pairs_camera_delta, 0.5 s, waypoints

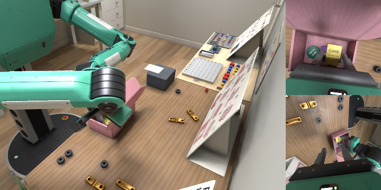R -98 69 612, -13 40 91, -81 -57 13, 51. L -140 92 824, 26 84 48, -48 54 -69, 62. Base. Camera 632, 2 -78 -63

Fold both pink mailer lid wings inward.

R: position x=+0 y=+0 z=+0 | L: position x=-1 y=-38 z=-26 rotation rx=+0.1 ry=+0.2 rz=+0.5
